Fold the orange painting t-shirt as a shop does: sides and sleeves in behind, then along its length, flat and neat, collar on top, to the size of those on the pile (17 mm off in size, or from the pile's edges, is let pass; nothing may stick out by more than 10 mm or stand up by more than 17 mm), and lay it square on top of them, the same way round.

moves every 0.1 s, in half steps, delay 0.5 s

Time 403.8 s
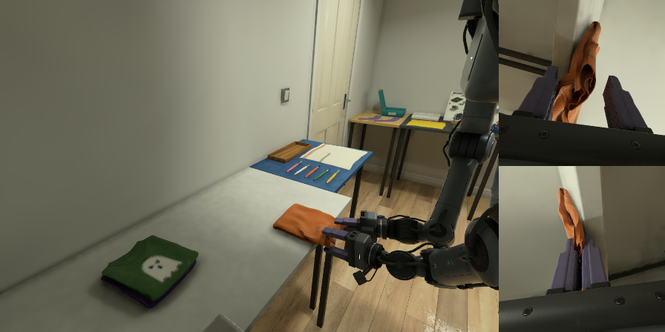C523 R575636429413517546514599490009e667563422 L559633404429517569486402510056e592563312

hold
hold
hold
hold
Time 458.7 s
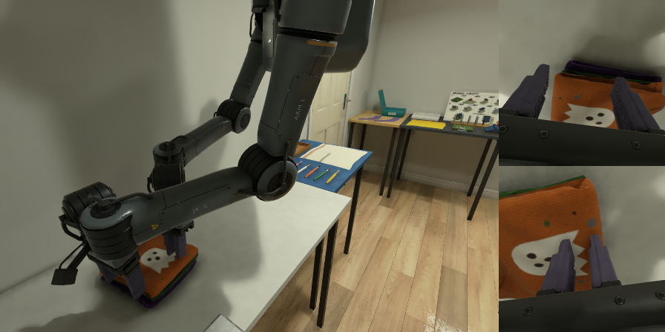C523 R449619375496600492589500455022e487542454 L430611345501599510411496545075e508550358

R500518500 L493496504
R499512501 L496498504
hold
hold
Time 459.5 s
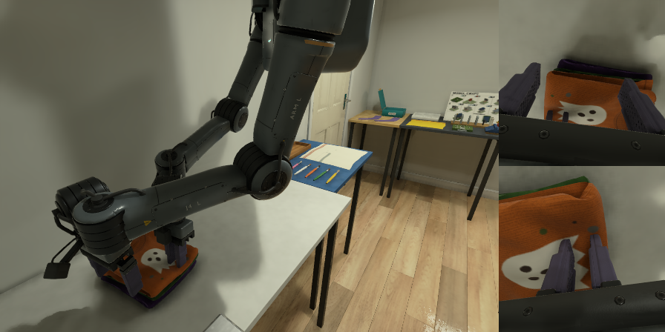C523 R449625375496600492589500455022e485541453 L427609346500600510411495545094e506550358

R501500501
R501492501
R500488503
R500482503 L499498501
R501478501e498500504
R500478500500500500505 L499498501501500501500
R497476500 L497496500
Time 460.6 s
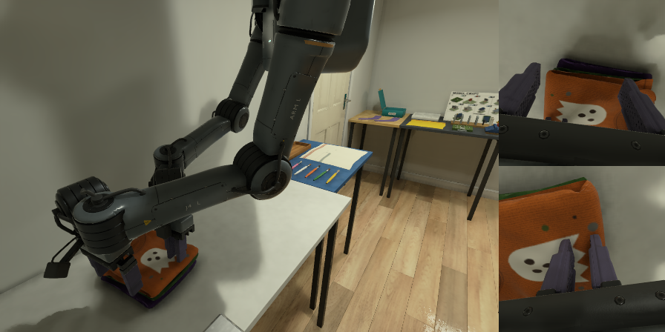C523 R449620375496600492589500455022e486542454 L427609346500599510411495545094e506550359

R484474527504500504518 L485492519503500503500
R481476533504500504500 L482492522
R478478536503500506510 L483490523501500504500
R475478538503500506500 L480490526
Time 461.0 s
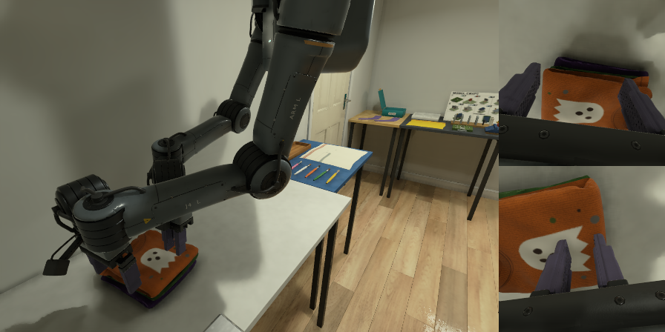C523 R448615377494600493589502455037e487542454 L426608347498599511411493545094e506550359

R475480541503500503509 L480490526501500501500
R474482540503500503500 L479490527503500503500
R475486538503500503507 L481492527
R479488537503500503500 L482492524501500501500
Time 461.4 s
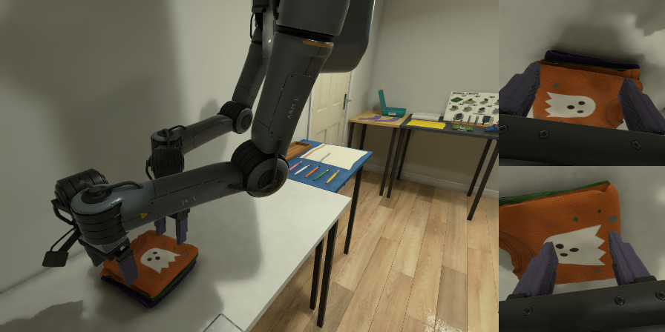C523 R444609383490599495589507455069e489544458 L423606351496599512411491545094e505549360

R480488534501500504506 L483492523
R478490533501502504500 L485492522500500503500
R481492530503500503500 L486494520
R489496518 L491496511501500501500
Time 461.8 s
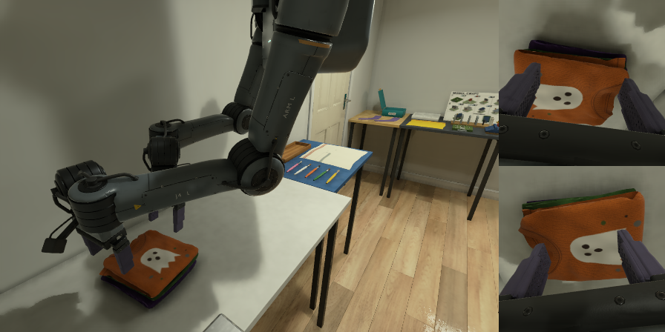C523 R438604392487599497589511455088e491545461 L418604357494599513411488545094e503549361

hold
R500500500
hold
L499500501500500500481
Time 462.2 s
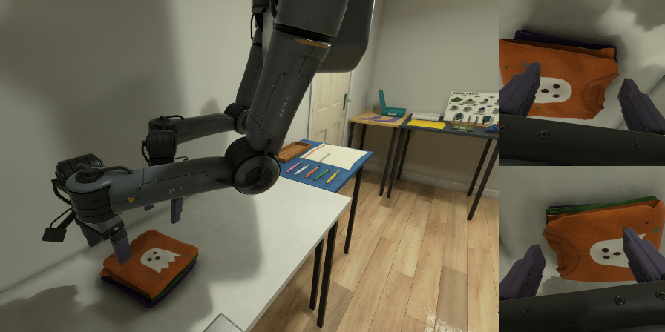C523 R434602400484599498588514455094e492546465 L414602362492599513412487545094e501548361

L495504507
L492510512499500499462
L491514516
L491514516499500499460
L491514516499500496464
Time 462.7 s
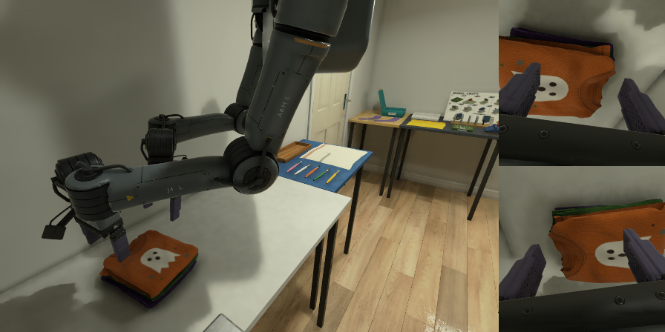C523 R433602401484599499588514455094e492547465 L414602363492599514412486545094e500548361

L490516519499500496460
L490520522497500497500
L490522519497500497470
L489522518499500496500
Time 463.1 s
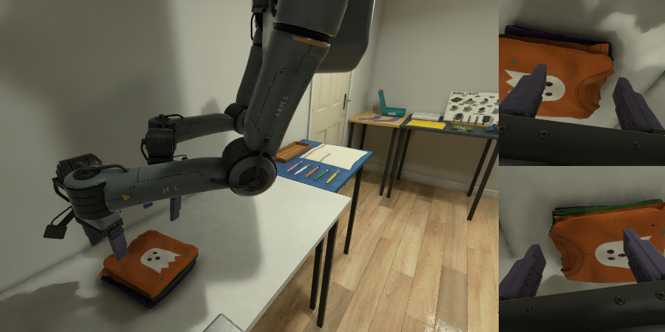C523 R433602401484599499588514455094e492547465 L412604366493599513412487545073e499548358

L489522518499500496500
L492524515497500497500
L495526512497500497500
L495526510499500496500
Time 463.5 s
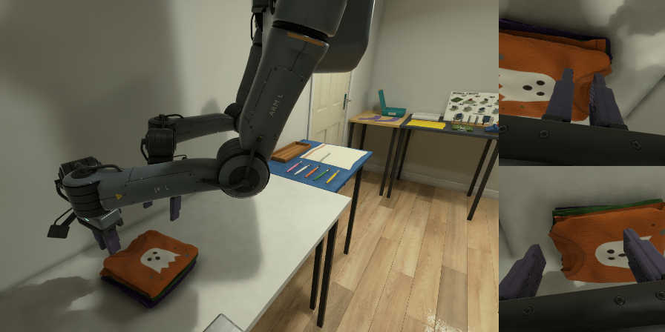C523 R433602401484599499588514455094e492547465 L410608370496599512411491545019e496547355

L497526505
L498524504499500499500
L501524504497500497500
L500522503
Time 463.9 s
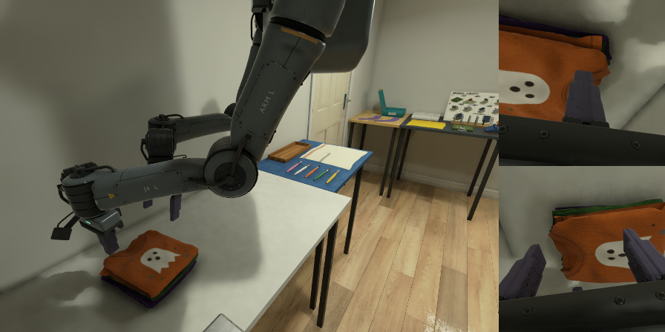C523 R433602401483599499588514455094e492547465 L408613374499599510411494545000e491545353

L499518501497500500500
L500518500
L500518500
L500516500499500499500
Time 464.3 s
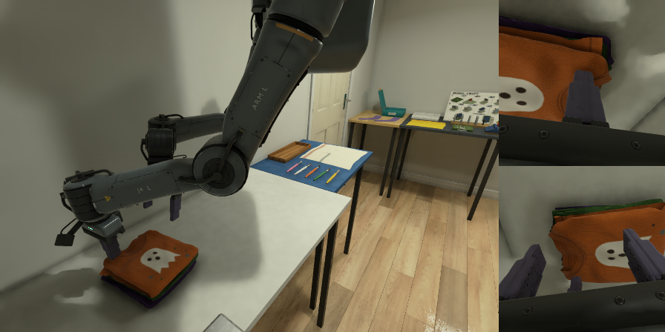C523 R433602401484599499588514455094e492547465 L407619375501600509411497545000e488543351

L500514500
hold
hold
L503508500
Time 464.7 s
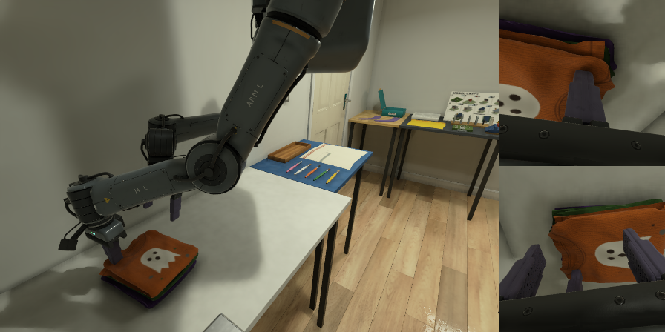C523 R433602401484599499588514455094e492547465 L407623376503600507411499546000e485542351

hold
hold
hold
hold
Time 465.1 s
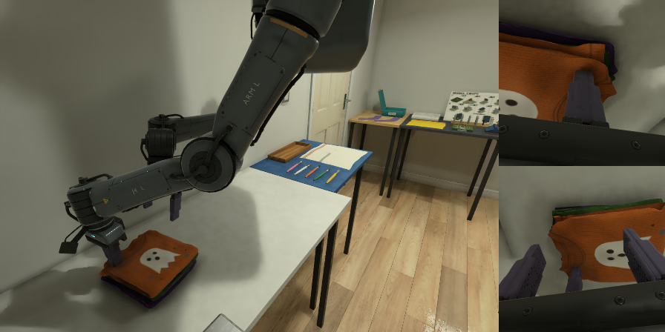C523 R433602401484599499588514455094e492546465 L407625376503600506411500546000e484541351

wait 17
L503496500
L503486500
L501480501
L500474500
L500476500
L500480500
L499486499
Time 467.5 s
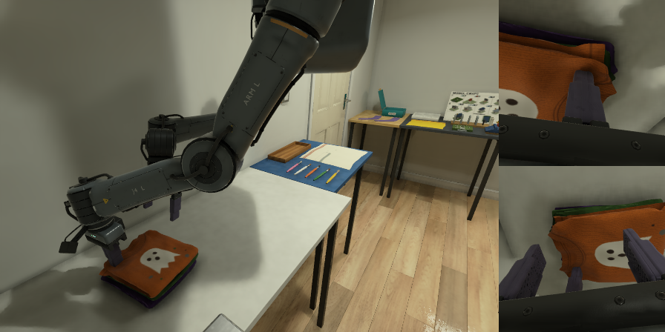C523 R433602401484599499588514455094e492547465 L407625376503600506411500546000e484541351

L497492494501500499500
L490496482504500499500
L482498468506500500500
L476500458507500502500
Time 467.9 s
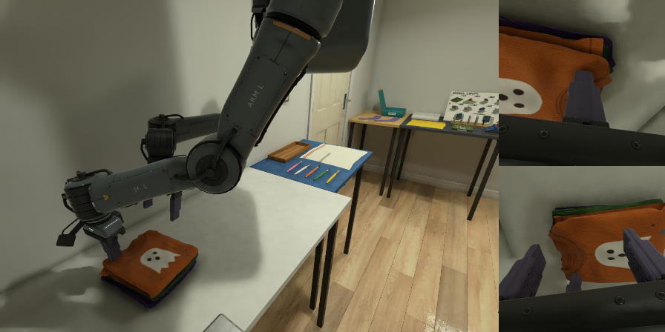C523 R433602401484599499588514455094e492547465 L407620376503600507411500546000e486542351

L473500455508500500500
L477504459507500499500
L479508468506500497500
L484518476504500499500
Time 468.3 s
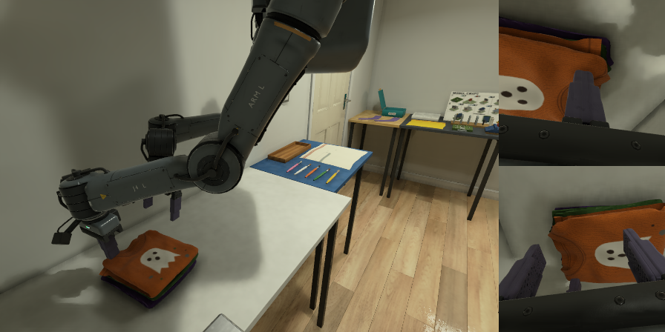C523 R433602401484599499588514455094e492547465 L406617374504600508411499546000e485541351

L487526479504500499500
L495528488
L497524494
L500524500
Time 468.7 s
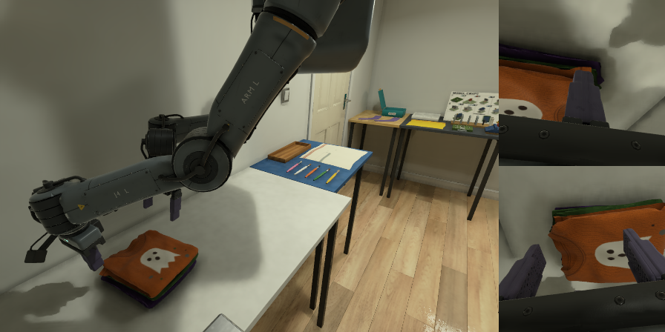C523 R433602401483599499588514455094e492547465 L401618365503599514411497546000e480538347

L500522500
L500518503
L501518501
L503518503
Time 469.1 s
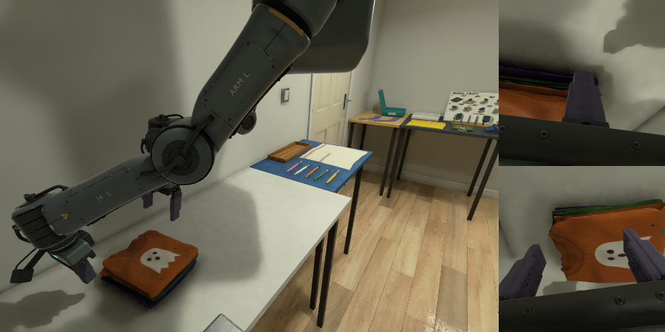C523 R433602401483599499588514455094e492547465 L398623360505598517411497545000e473533344

L501516504
L500510503
hold
hold
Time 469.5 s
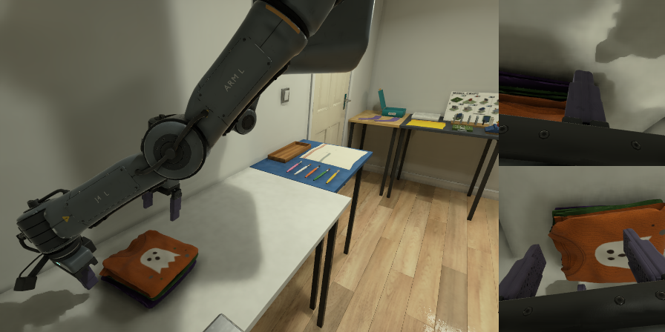C523 R433602401484599499588514455094e492547465 L398628360505598517411497546000e471531345

L503500503
L504500507
L505500509
L505500509
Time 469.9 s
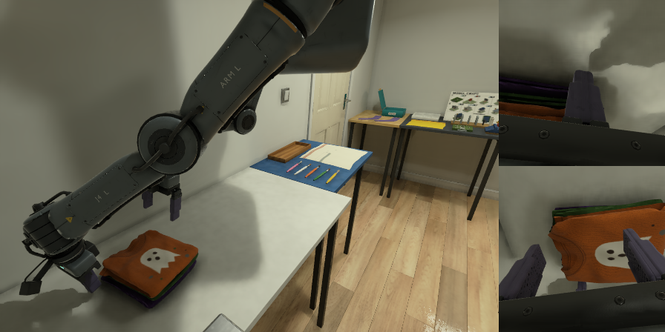C523 R433602401484599499588514455094e492547465 L398631361505598517411497546000e469529346

L505498509
L505498509
L504496507
L501492504
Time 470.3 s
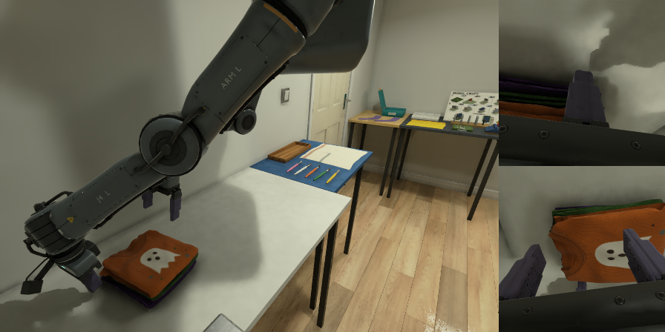C523 R433602401484599499588514455094e492547465 L399631362505598517411497546000e470530346

L501492504
L504492504
L504494504
L501494504
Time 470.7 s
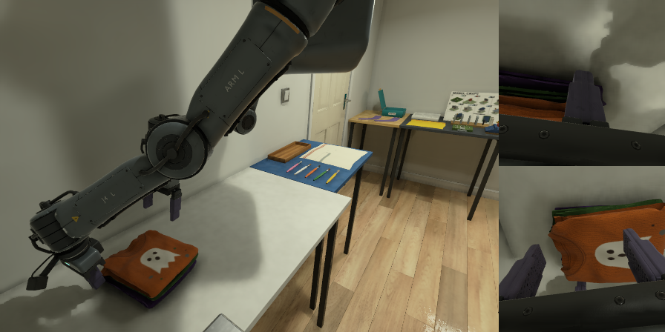C523 R433602401484599499588514455094e492547465 L400631364505598517411497546000e472532346

L503496506
L503498506
L504500504e508506506
L503500506e508506506
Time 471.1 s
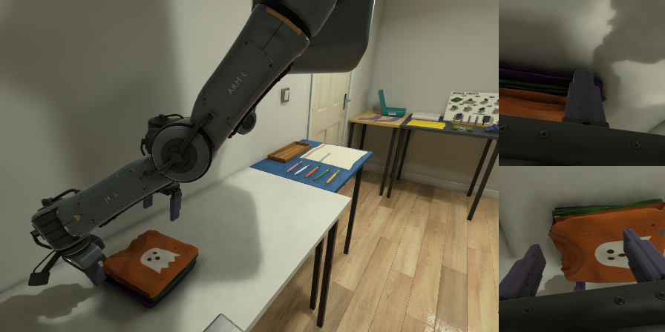C523 R433602401484599499588514455094e492547465 L400629365505598517411497546000e474534346

L503500506
hold
hold
L501500501
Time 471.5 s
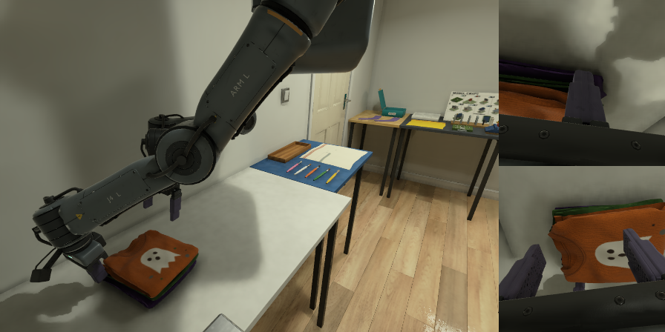C523 R433602401484599499588514455094e492547465 L401628366505598517411497545000e475534346

hold
hold
hold
hold
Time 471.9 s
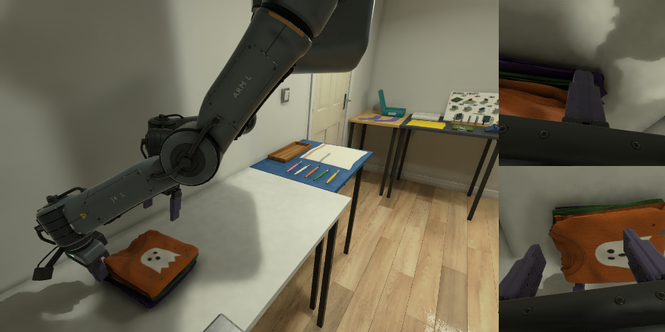C523 R433602401484599499588514455094e492547465 L401628367505598517411497546000e476535347

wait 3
L495500494
L492500488
L491498484
L492496485
L492494485
L492492485500500500510
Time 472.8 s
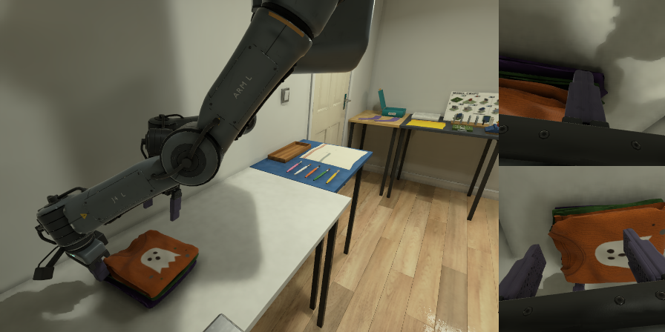C523 R433602401484599499588514455094e492547465 L401628367505598517411497546000e476536347

L496490490501500501508
L502484493500500503520
L506476495498500504500
L507466496498500504535
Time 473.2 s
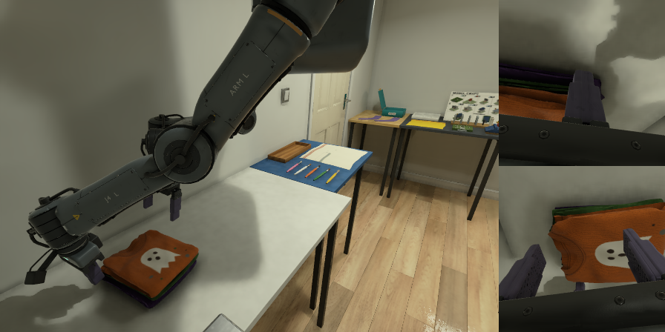C523 R433602401484599499588514455094e492547465 L399627364505598517411497546000e474534346

L507460496498500504500
L507460496498500504538
L511464498500500506500
L514468501500500506525
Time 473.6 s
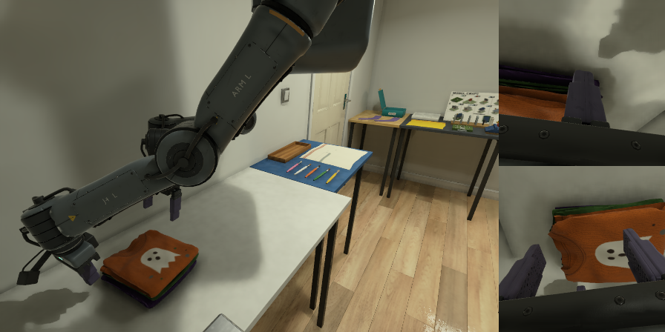C523 R433602401484599499588514455094e492547465 L399624361503599517411495546005e475534345

L518470505500500506500
L518472508500500506515
L518476508498500504500
L516478509498500504510
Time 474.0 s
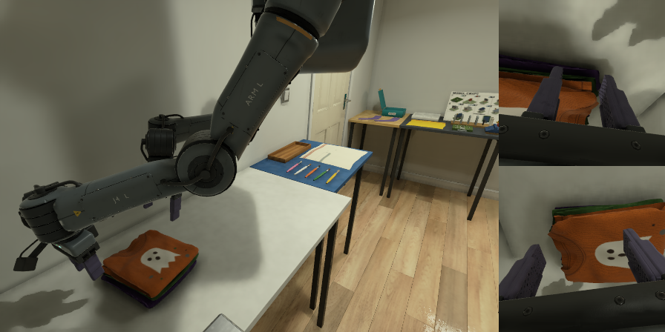C523 R433602401484599499588514455094e492547465 L401615360499599515411492545053e482539345

L515480511
L515484508500500503500
L510490505
hold
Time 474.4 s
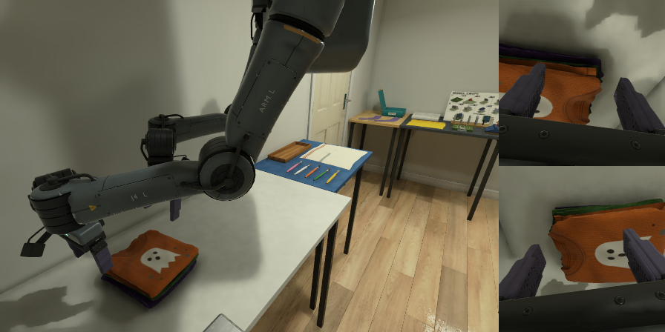C523 R433602401484599499588514455094e492547465 L405609361494599515412488545084e489544349

hold
hold
Le493498493
Le486494481
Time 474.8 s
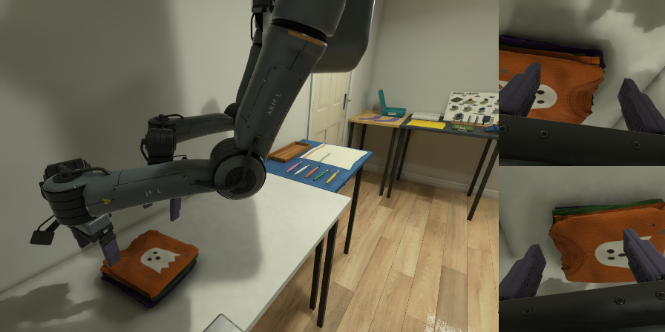C523 R433602401484599499588514455094e492547465 L408604363491599514412486545094e494546353

Le479490470
L499500501e478488466
Le479488462
Le481486458
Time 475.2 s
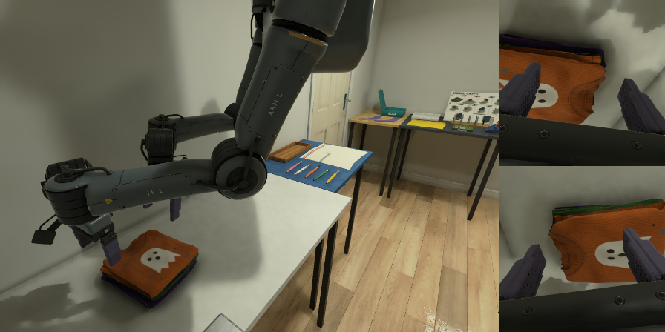C523 R433602401484599499588514455094e492547465 L408604363492599514412486545094e494546354

Le481484455
Le481482452
Le481480452
Le483478454
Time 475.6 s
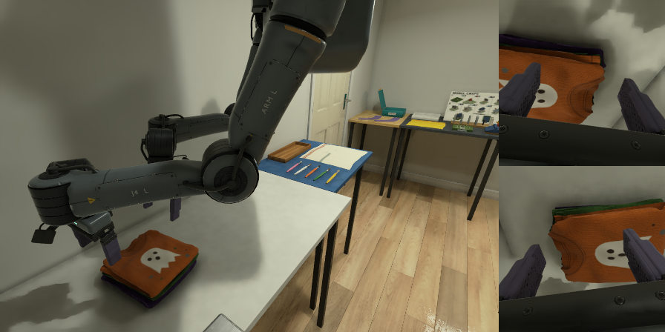C523 R433602401484599499588514455094e492547465 L408604364491599514412486545094e491544348

Le481476455
Le481476458
Le481472458
Le480470459
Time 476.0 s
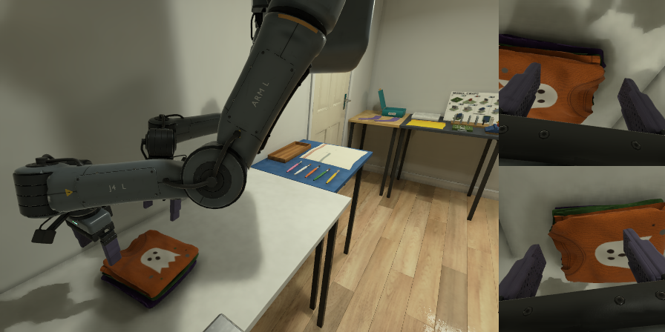C523 R433602401484599499588514455094e492547465 L408604364491599514412486545094e487541337

Le479468462
L501500499e479466465
Le478464469
R501500499 L503498497e483468472
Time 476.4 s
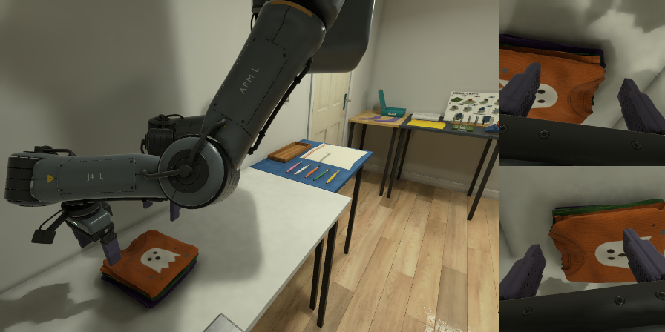C523 R433602401484599499588514455094e492547465 L408604364491599514412486545094e483536327

R512496495501500501500 L513494494501500501500e503484470
R522494491501500504500 L523492490503500503500
R529494490503500506500 L531494486504500504500
R529492490503500506500 L531492486505500506500
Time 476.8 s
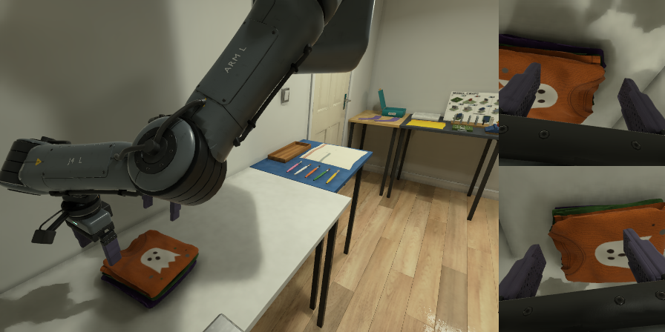C523 R433602401484599499588514455094e492547465 L408604363491599514412486545094e478529319

R531490486501500507500 L534488483505500506500
R535492485502500509500 L537488481505500506500
R538490485502500509500 L541488480505500506500
R542488484502500509500 L545486478507502507500
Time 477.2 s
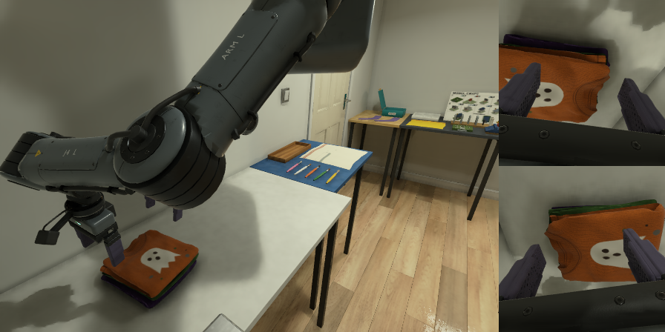C523 R436601400481598499588516455094e493547465 L412603362490598515412484545094e479525312

R546488483504500510500 L547484477505502509500
R548488481504500510500 L551484476505500509500
R545488481504498510500 L551484476508500509500
R545488481504498510500e512502489 L551486476508500509500
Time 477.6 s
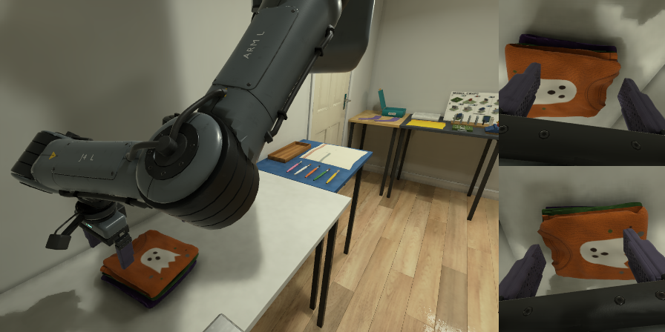C523 R443599397475597501587523456094e496548467 L419601358485597519413478544094e488525303

R543488483502500509500e514502485 L548486476507500507500
R543488483504500507500e510502491 L547486477507502507500
R539488484504500507500e506500492 L541486480507502507500
R535490485502500509500e506500489 L538488482505500506500
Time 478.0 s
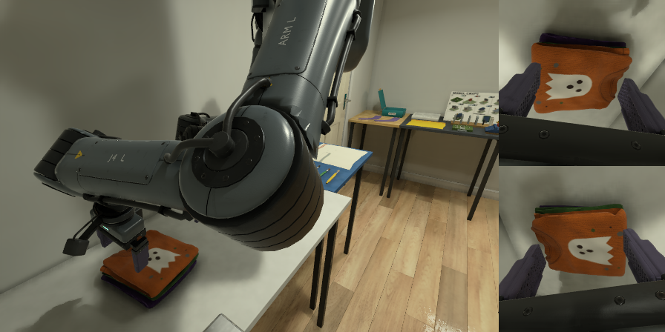C523 R454596393468595503585530456094e499549468 L430597353479595523415470544094e501522292

R532492488502500509500e506500489 L532488485505500506500
R528492489503500506500e506500492 L531490486504500504500
R525492489501500504500 L528492486503500506500
R522494491501500504500 L523492487503500506500
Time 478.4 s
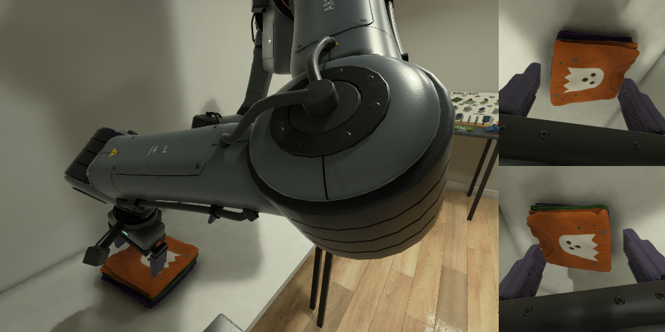C523 R464593389461592506583537458094e501550466 L441594348473592528418463543094e515514282

L513496494
hold
R499500501
hold
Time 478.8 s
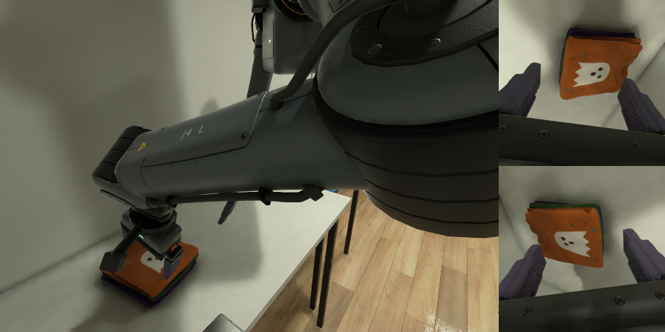C523 R470591386456590507580542458094e502550464 L448591344469590531419458541094e523505276

hold
hold
hold
hold
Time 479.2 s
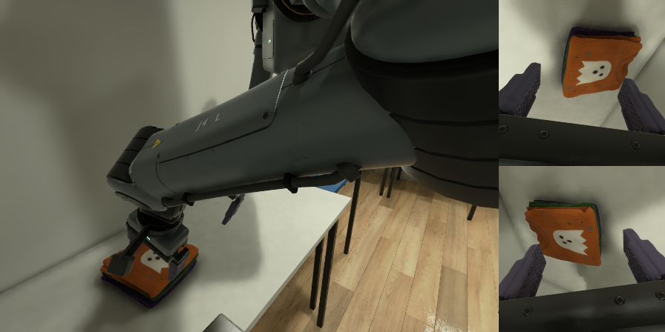C523 R472590385455589507580544459094e503550463 L451590343467589532420456541094e525500274

hold
hold
hold
hold
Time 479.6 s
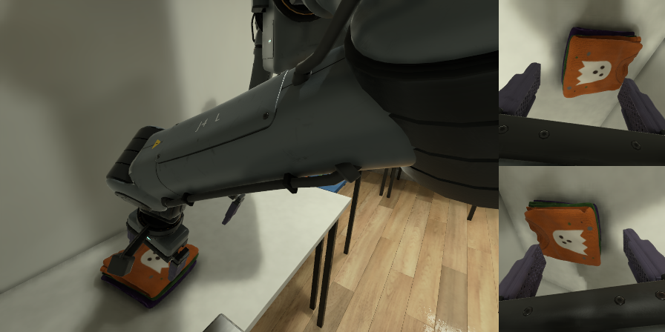C523 R473590385455589507580544459094e503550463 L451590343467589532420456541094e525500274

hold
hold
hold
hold
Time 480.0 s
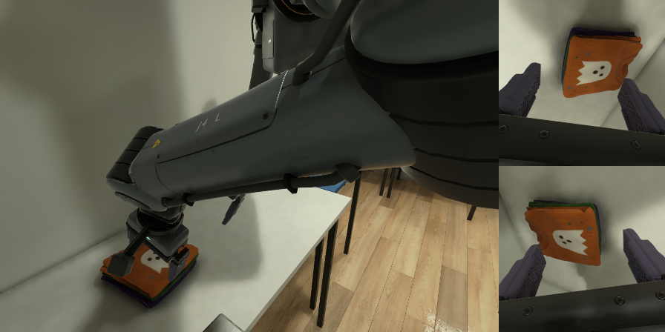C523 R473590385455589507580544459094e503550463 L451590343467589532420456541094e525500274

done
